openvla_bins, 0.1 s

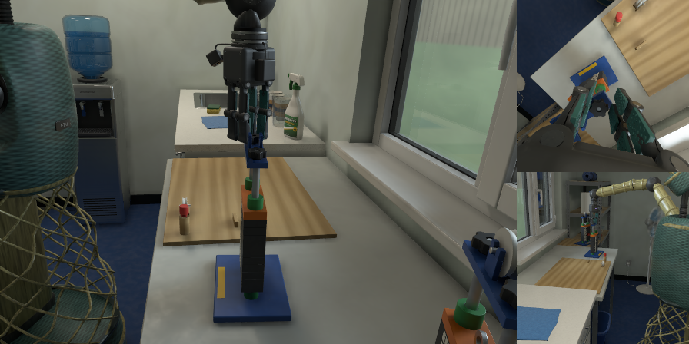R -20 -80 725, -3 94 34, 69 -23 69, 33. Base. Camera 494, 4 -94 -35

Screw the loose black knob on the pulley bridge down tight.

130 127 129 126 163 141 51 128 128 128
